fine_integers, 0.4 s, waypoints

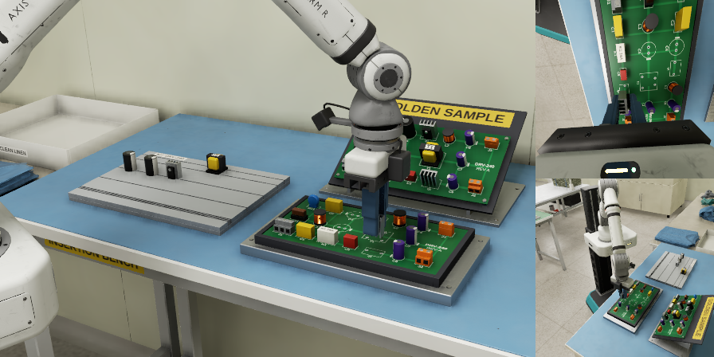R 596 -220 80, -1 1 -100, 92 40 -1, 17. Base. Camera -53 -915 553, 51 76 -39, 82 -57 -5
59558,-22039,7980,-17165,-26138,-16,1726,0,0,0

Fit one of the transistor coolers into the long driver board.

59528,-22019,6817,-17117,-26202,15,0,-26,2,1
